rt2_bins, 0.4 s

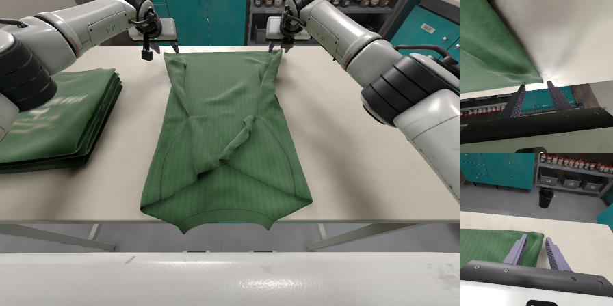R 834 -187 836, 74 -8 -67, -9 -100 2, 50. L 834 239 833, 74 8 -67, -10 100 2, 59. Base. Head 0 55. Camera 142 0 1125, 57 0 -82, 0 -100 0

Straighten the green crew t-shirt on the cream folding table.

0 128 128 126 131 127 124 156 128 128 126 125 127 132 138 128 128 128 128 128
